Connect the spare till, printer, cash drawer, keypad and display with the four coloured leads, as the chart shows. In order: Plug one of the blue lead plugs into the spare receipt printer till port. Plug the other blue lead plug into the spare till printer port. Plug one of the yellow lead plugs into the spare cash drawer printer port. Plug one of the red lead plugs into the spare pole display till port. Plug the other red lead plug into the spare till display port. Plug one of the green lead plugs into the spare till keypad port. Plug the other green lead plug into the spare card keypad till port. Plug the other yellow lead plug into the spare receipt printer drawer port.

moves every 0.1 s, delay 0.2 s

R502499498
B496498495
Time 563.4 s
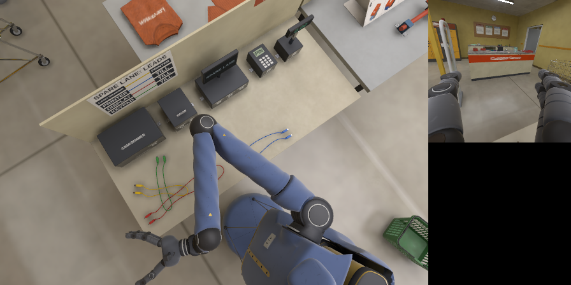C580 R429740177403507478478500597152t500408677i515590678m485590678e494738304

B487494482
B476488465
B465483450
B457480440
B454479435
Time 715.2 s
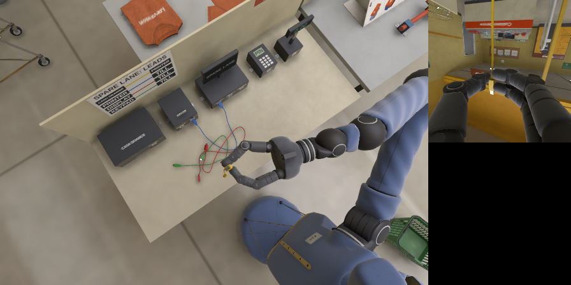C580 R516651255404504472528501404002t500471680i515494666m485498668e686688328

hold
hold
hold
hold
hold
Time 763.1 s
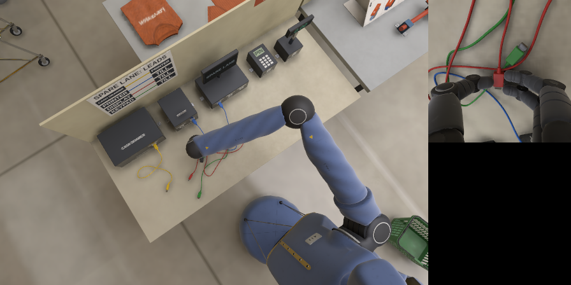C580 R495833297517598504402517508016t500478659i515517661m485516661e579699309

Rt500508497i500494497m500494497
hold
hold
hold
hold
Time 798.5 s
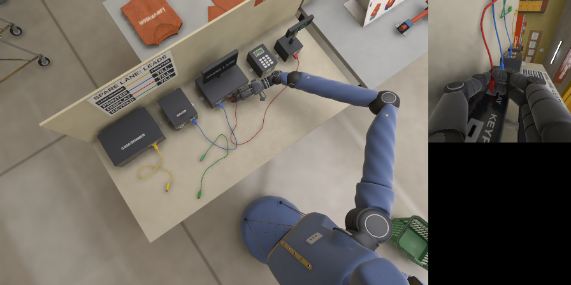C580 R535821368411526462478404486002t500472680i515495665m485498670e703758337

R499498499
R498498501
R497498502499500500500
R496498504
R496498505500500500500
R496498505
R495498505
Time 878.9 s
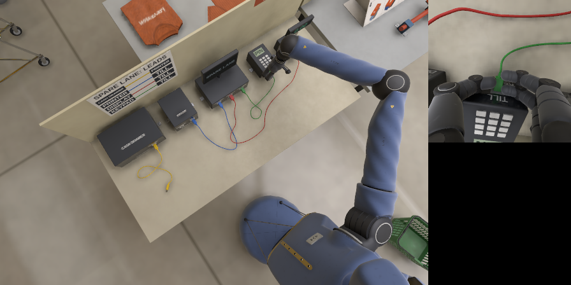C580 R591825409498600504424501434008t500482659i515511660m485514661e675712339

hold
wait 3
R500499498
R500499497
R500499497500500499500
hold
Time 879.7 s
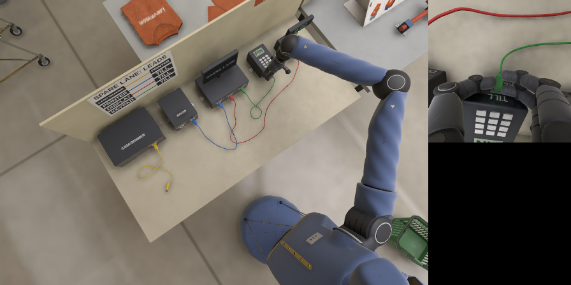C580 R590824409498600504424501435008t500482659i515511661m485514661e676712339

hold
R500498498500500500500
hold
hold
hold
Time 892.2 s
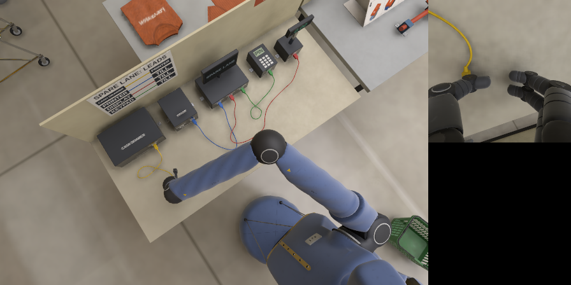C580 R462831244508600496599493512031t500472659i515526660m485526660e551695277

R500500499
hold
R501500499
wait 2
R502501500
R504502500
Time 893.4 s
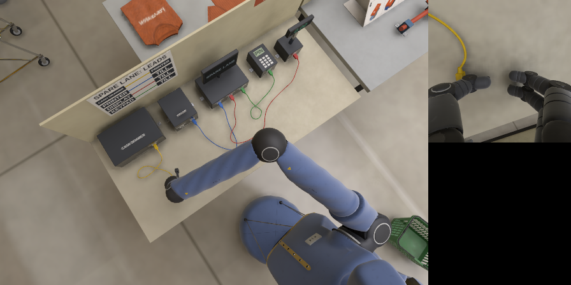C580 R464833244508600496599493512031t500472658i515526660m485526660e552695278

R504500500
R504496499
R503492499
R502489499
R501489499
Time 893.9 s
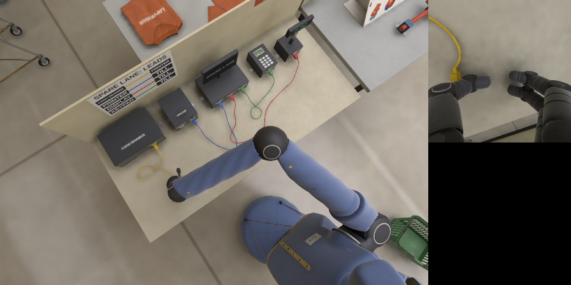C580 R466832244508600496599493512031t500472659i515526660m485526660e553695280

R501492499
hold
R500499499
hold
hold
hold
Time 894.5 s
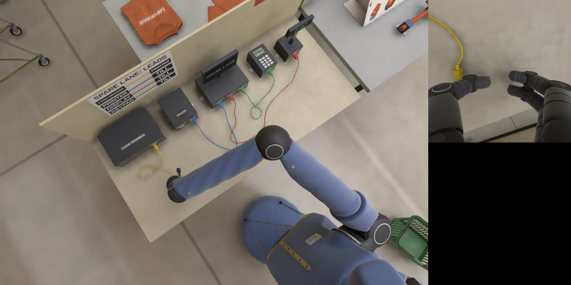C580 R466829244508600496599493512031t500472659i515526660m485526660e554693280

R494496500500500502500
R487492502499501504500
R484491502499501508500
R484493502499501513500
R484494502498501518500
R484494503497501521500
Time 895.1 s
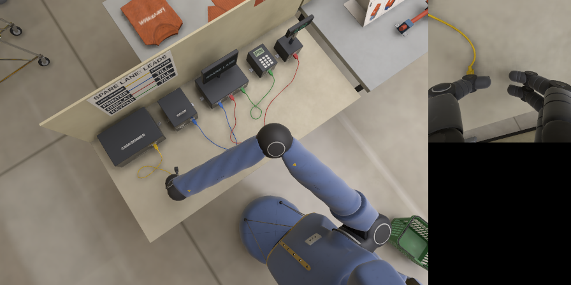C580 R460827245499600495599501511031t500472659i515526660m485526660e556692282

R484495503497501521500
R485497502497501518500
R487498501498500513500
R489498500499500509500
R494499499499500506500e504506507
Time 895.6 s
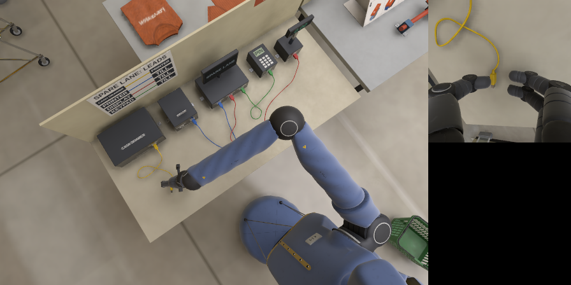C580 R451825247467594491594534509031t500472659i515526660m485526660e568696298

hold
R500499499
hold
hold
hold
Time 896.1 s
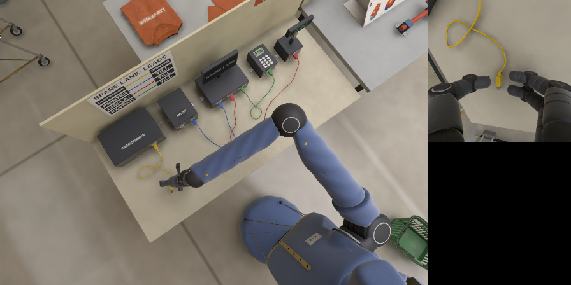C580 R449825248460591491591540508031t500472659i515526660m485526660e570698301

hold
R500499498
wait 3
Rt500497506i500492503m500492503
hold
Rt500497505i500492503m500492503
Rt500498502i500492502m500492502
Ri500492502m500492502
Rt500499501i500492502m500492502
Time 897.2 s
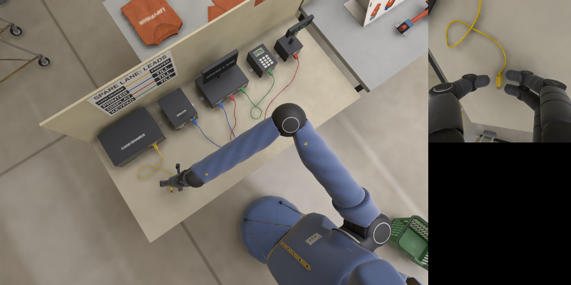C580 R448825248460591490591541508027t500469665i515519663m485519663e570698301

Rt500499501i500492502m500492502
Rt500499501i500492501m500492501
Rt500499501i500492501m500492501
Rt500499501i500492501m500492501
Rt500499502i500491501m500492501
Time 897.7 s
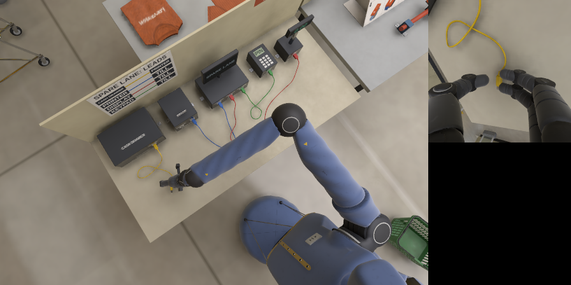C580 R448825248460591490591541508018t500468666i515508667m485508666e570698301

Ri500493500m500492500
R501499498500500499500i500495499
R504498496501500494500t500499501
R508497494502500488500t500499501
R512497491503499483500t500497503
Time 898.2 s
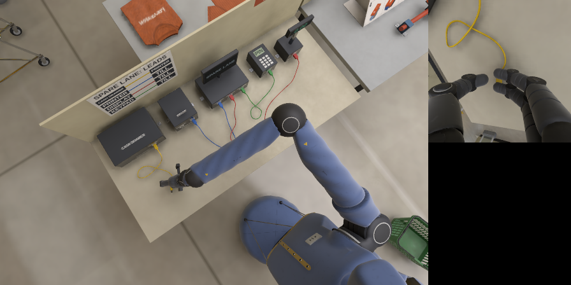C580 R449825247462592490592539508008t500466669i515497668m485496667e569697299

R513499491503499482500t500496504
R511500492503499484500
R509501494502500488500t500498502
R505500497501500493500t500498501
R502500499t500497501
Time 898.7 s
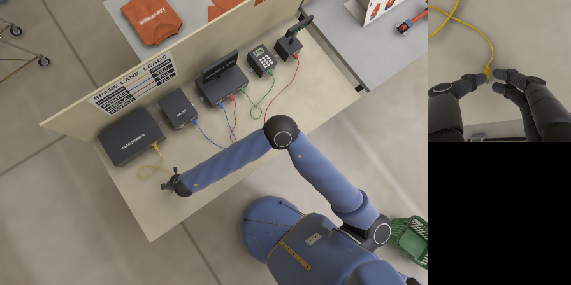C580 R455825244486599493598514511011t500462673i515496667m485496667e560693288

R501499499t500495502
Rt500494502
hold
R499500499
R498501499501500500500
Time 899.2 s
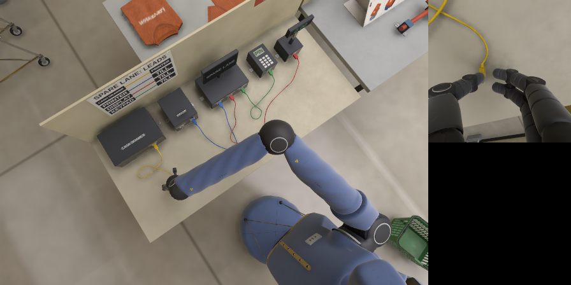C580 R456825243492600494599508511017t500456676i515496667m485496667e558693285

R498501499
R499501499
hold
hold
hold
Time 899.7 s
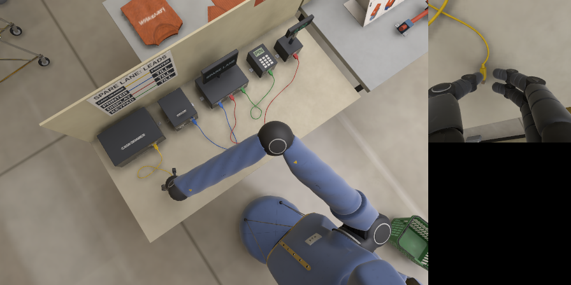C580 R456826244492600495599508511019t500454676i515496667m485496667e557693284

hold
R500500499
hold
R500501499
hold
R500500499
R500500499
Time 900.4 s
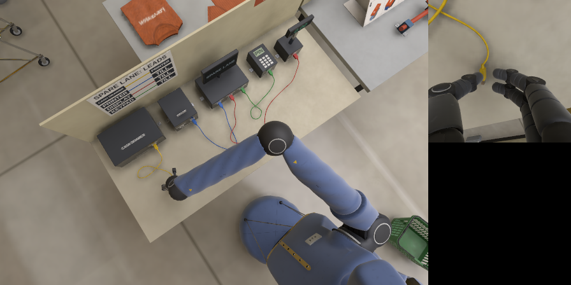C580 R456826244492600495599508511019t500454676i515496667m485496667e557694284

hold
R500500498
R498500498
R496500498
R496500499
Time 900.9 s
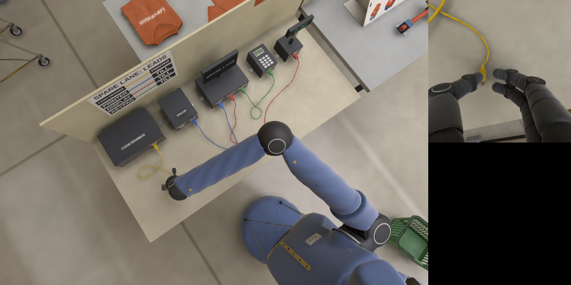C580 R456827244492600495599508511019t500454676i515496667m485496667e556694284

R495501498
R495501498t500500501
R495502498
R496502498t500501501
R496503498t500502500
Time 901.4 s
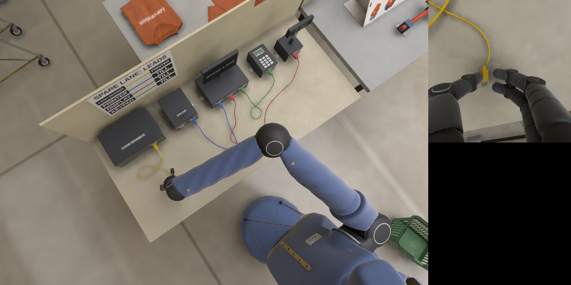C580 R453828243492600495599508511019t500454676i515496667m485496667e555695282

R496503498t500503500
R501498499t500503499
Rt500500499
hold
Rt500498500
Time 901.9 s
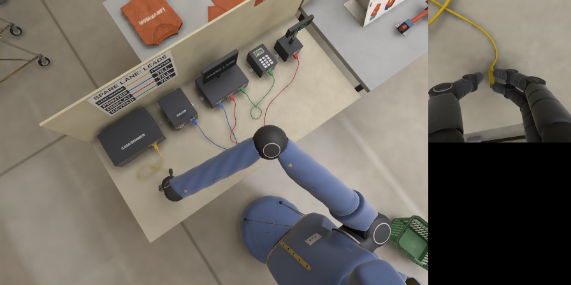C580 R451829243492600495599508511018t500456677i515496667m485496667e553696281

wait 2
Rt500507500
Rt500511500
hold
Rt500506500
hold
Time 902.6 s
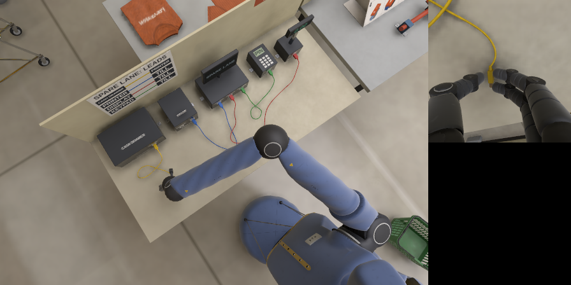C580 R452828243492600495599508511013t500460676i515496667m485496667e554696281

hold
hold
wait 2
Rt500492500
hold
hold
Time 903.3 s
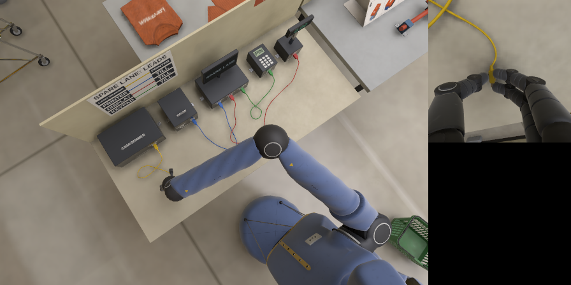C580 R452828243492600495599508511008t500466676i515496667m485496667e554696281

hold
hold
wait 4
R502501500499497505500
R503503501499494511500
R504503503499493513500
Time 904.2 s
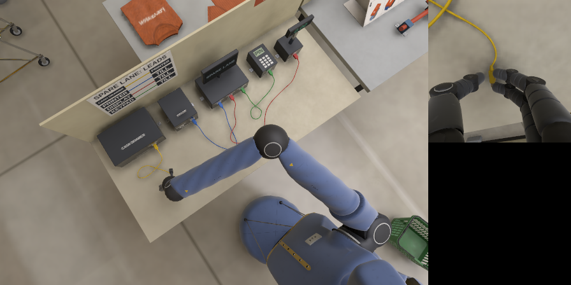C580 R452828243492600495599508511015t500458676i515496667m485496667e554696281

R504503502498493512500
R502504500498496507500
R500504499
R498504498500499501500
R499504498
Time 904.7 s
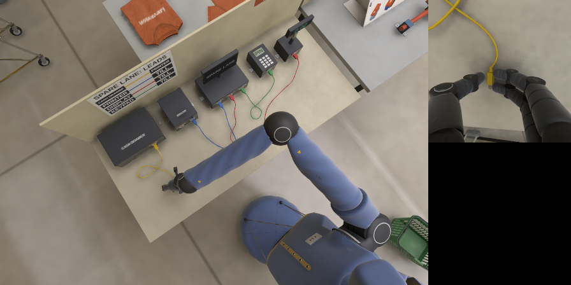C580 R453831244475596491594526521015t500458676i515496667m485496667e563698294

R500503499
R500501499
hold
hold
Rt500512500
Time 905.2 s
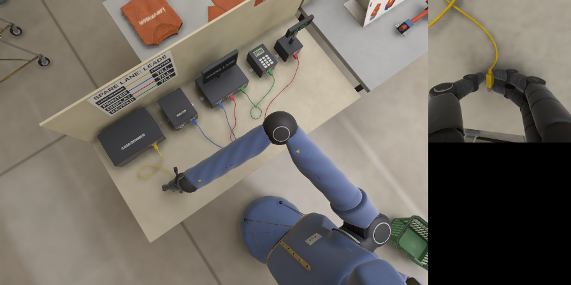C580 R452833244474596490594527521015t500458676i515496667m485496667e563699294

Rt500513502
Rt500513502
R501500499t500512502
Rt500513501m500500499
Rt500516500
Rt500516498i500497498m500499498
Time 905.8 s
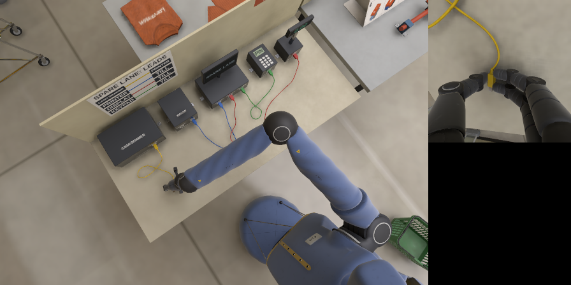C580 R452832244474596490594528521007t500467679i515497668m485496668e563699294

Ri500496497m500497498
R502504499i500494496m500495497
Ri500492494m500493497
hold
hold
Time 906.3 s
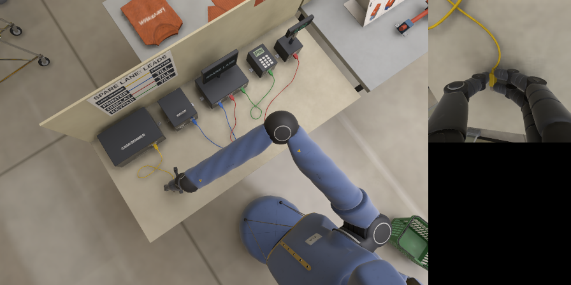C580 R452832244473596490593529521005t500470682i515498668m485498667e563699295

R502496498501501498500i500498500m500499499
R503489497501503498500i500497500m500498499
R502485496500508498500i500496500m500496498
R502485497500514499500i500493498m500493496
R502485497501520500500i500490495m500491495e497494493
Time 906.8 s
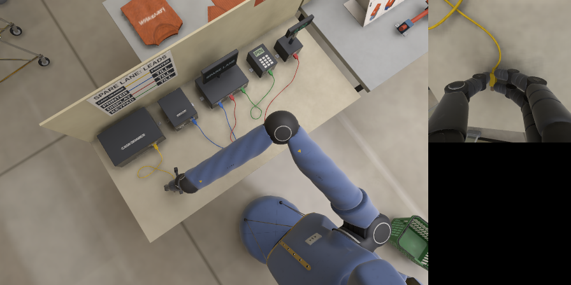C580 R452830244473596491594528519004t500472681i515499669m485499668e564697294

R502484496501525500500i500487493m500489494e495493490
R502484495501527499500e493495489
R502485495500528499500e491497488
R504487496500529499500
R505488497499529499500
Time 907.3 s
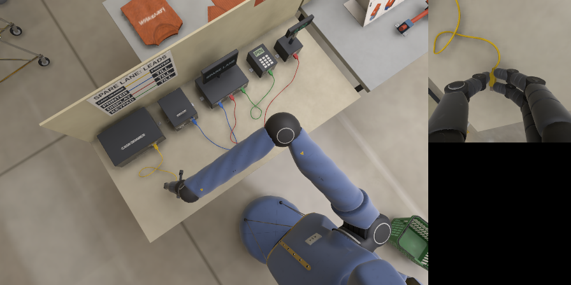C580 R453822243473596502595527482004t500471682i515497669m485497668e563693291

R507489497498529498500
R508490497497529498500
R508492497497529499500
R509494498496529499500e496504498
R510495498496529500500e498505501
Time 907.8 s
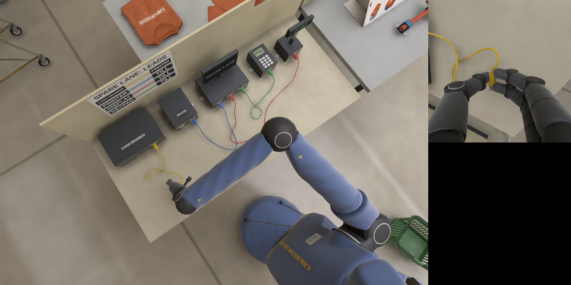C580 R457816242479597512571523434004t500470682i515497669m485497668e560693287

R510494498496529501500e499508504
R510496498495528501500e501501502
R510496499495528502500e503492499
R510496499496529502500e504497503
R511498500496529503500e504504507
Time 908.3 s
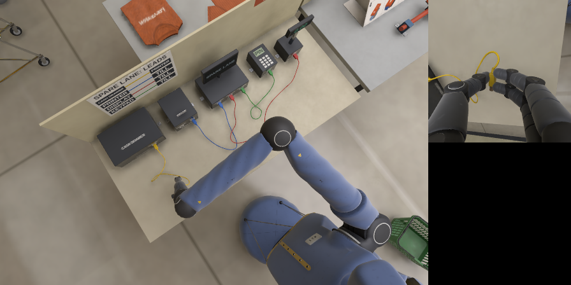C580 R462813241485598513526517405004t500470682i515497669m485497668e560694288

R510500502496528503500e505495502
R509500504497528504500e505493501
R509500504498528504500e503502505
R508502505498529504500e502499502
R507503506499529503500e500492495
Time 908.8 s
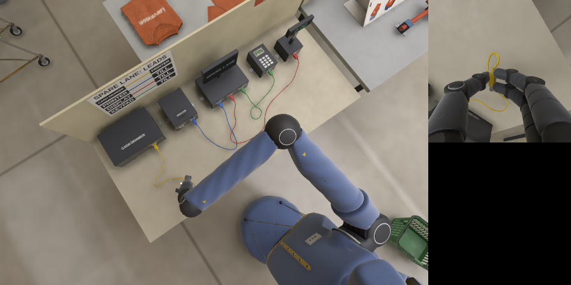C580 R467813242486598514472509404004t500470682i515497669m485497668e563691289

R507503506500529503500e497499496
R506504506500529503500e496497493
R505505508500529502500e494492487
R504503508501528501500e491499489
R503504508501529500500e490500487
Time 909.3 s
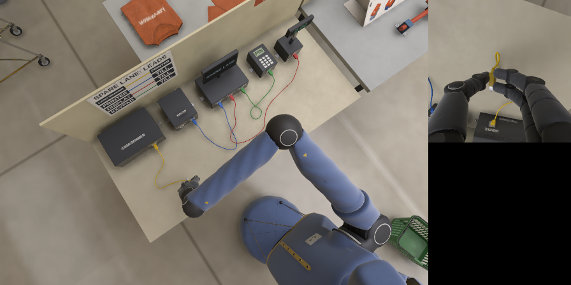C580 R471815246488597519426504433004t500470682i515497669m485497668e563689288

R503506509501529499500e489498484
R503506510501529498500e489502487
R503506510500529497500e489501486
R503507512498528496500e490506491
R503506513497528495500e492516501
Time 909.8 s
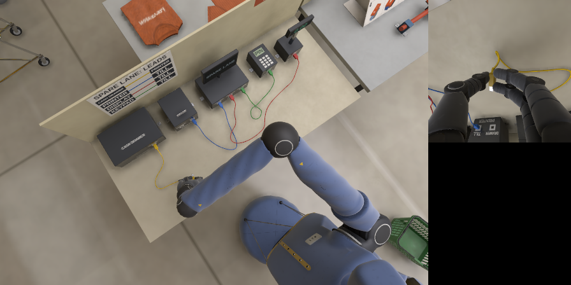C580 R474818252501597524402505482004t500470682i515497669m485497668e558687281

R503509516495526494500e493518504
R505513523491518491500e495515504
R507515528488510489500e496519507
R507514530489504491500e497522509
R507512529491501494500e497519508
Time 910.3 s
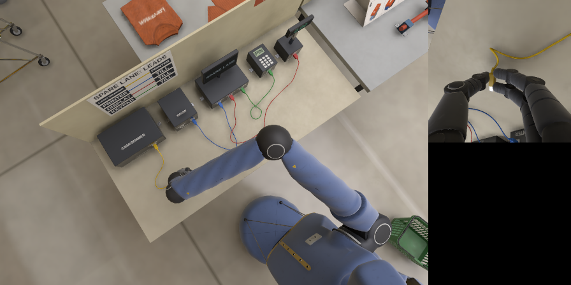C580 R476824261521597510406517528004t500470682i515497669m485497668e554692280

R507509523495500496500e498514506
R505506517
R504505510
R503505505
R501503502
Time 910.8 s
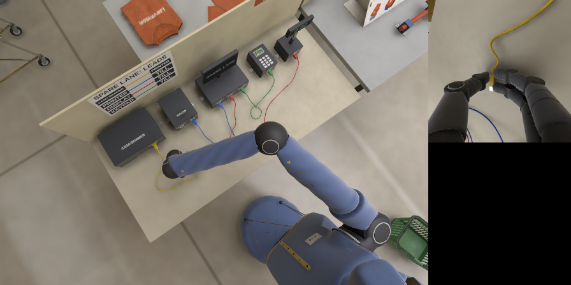C580 R480830274531595495409531528004t500470682i515497669m485497668e555700285

R500500500
hold
hold
Rt500483499i500500497m500500499
hold
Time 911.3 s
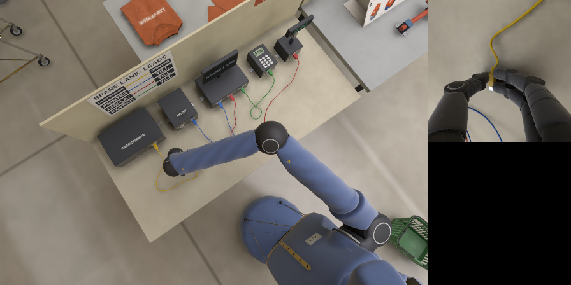C580 R481832276531595496409531528004t500470682i515496668m485496668e555701286

Rt500482499i500501497
Rt500482497i500501500
Rt500484497i500500502
Rt500494497i500500502
Rt500502498
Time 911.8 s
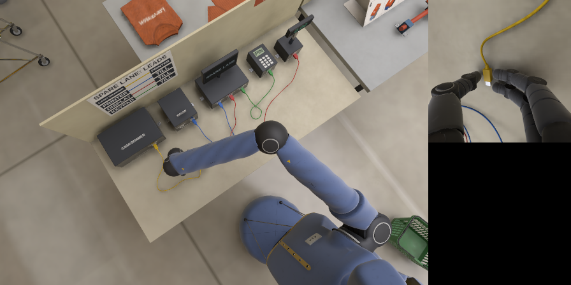C580 R481832276531595496409531528027t500446680i515496665m485496667e555701286

Rt500506498
hold
Rt500503499
Rm500500501
Rt500501500
R500497499
R500487499
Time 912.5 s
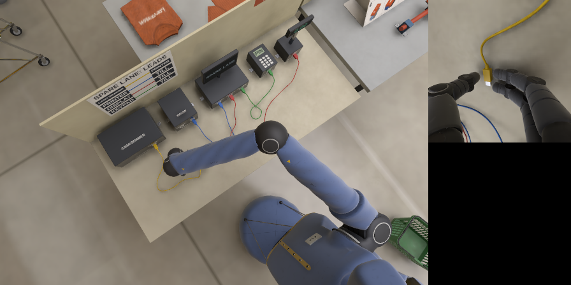C580 R481832276531595496409531528026t500447676i515496667m485496667e555701286

R501478498
R503477493502497504500
R506481488503493508500
R509487483505490511500e524478514
R510493479505488514500e525479515
